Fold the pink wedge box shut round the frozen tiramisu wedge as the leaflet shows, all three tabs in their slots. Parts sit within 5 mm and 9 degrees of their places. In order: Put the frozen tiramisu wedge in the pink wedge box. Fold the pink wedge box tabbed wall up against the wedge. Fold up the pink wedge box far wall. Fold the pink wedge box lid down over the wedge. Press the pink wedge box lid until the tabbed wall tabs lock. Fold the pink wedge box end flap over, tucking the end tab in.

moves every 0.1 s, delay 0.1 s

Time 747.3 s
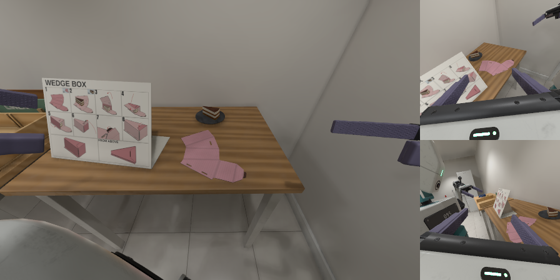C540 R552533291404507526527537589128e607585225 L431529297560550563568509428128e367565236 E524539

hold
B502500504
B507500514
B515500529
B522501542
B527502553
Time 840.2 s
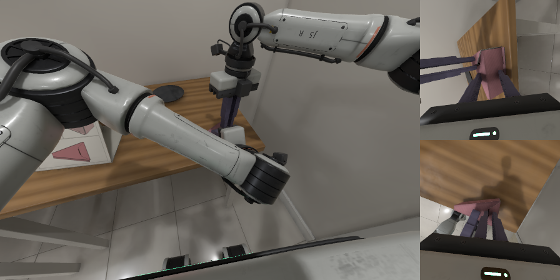C549 R510582337492600496587508549013e582520306 L502590328478557579516582445051e449523292 E491549

R503503502
R503503502
R503503502
R501503501
R499502500
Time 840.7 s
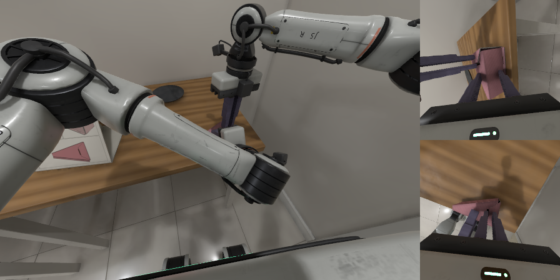C549 R511583337492600496587509549013e583520305 L502590328478557579516582445051e449523292 E491549

R498502499
R498502499
R499503500
R499505501
R499507501 L502509496
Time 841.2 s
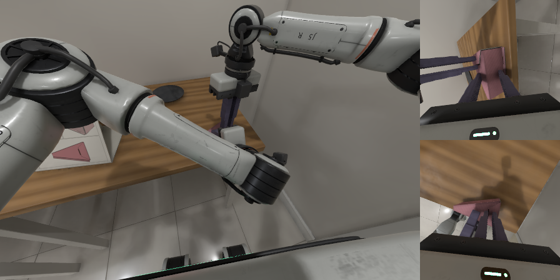C549 R510583337492600496587509548013e582520306 L502590328478557579516582445051e449523292 E491549

R499509502
R500511503 L503509495
R500512503
R500513503
hold
hold
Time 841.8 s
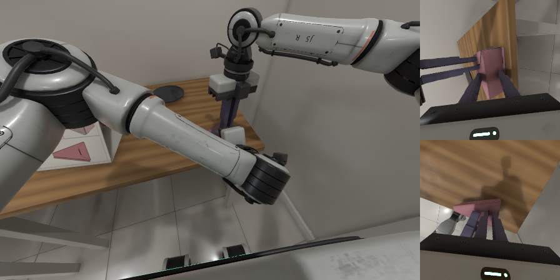C549 R510584337493600496587508548012e582521306 L502590328478557579516582446051e450524292 E491549

R500507502 L502506498
R500501500 L502502498495501499500
R500492500 L501496494489501497500
R503482501499500502516 L499489488483501495504
R512476502497500506500e515492493 L492481484482500495500
R522476503495500509532 L485477482482500495508
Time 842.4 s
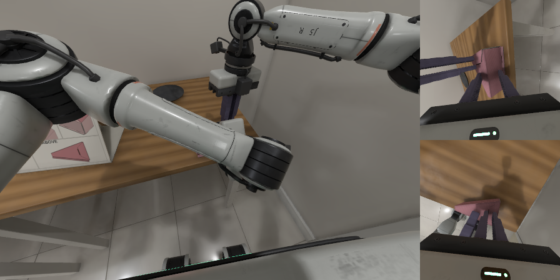C549 R510580336492600495587509548013e582519305 L502587325480568570518573434049e444521292 E491549

R528477505494500511500 L481475482482500495500e463480494
R528478505493500512524 L480475482482500495504e465478491
R526480504494500510500 L483477483484500496500e471488493
R522484503495500508504 L486481486487500497500
R514489502497500506500 L490487491491499498500
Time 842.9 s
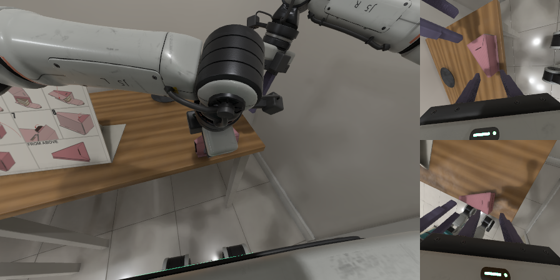C549 R524567338473595485583531546056e596520299 L492574316488589545523546415059e425513289 E491549

R509494501498500503500 L494493495495499499500
R505497501499500501500 L497497497497500500500
L498499499
hold
hold
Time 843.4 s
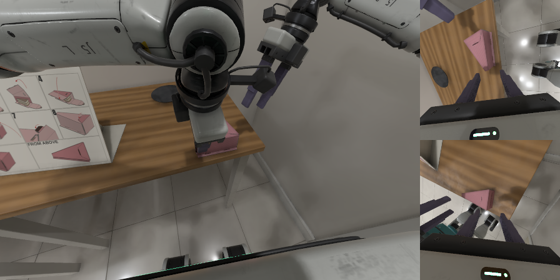C549 R529564339467593482581538545060e599521297 L489570313490593536525537410059e421513288 E491549

hold
hold
hold
R500500499 L500499499
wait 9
R499500500
hold
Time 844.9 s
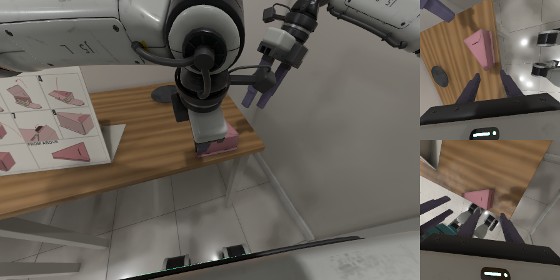C549 R529564339467593482581538545060e599521297 L489570312490593536525537411059e421512288 E491549

R500500500
hold
hold
hold
hold
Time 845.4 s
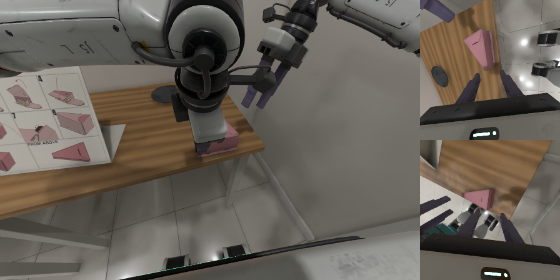C549 R528564339467593482581538545060e599521297 L489570312490593536525537411059e421512288 E491549

done
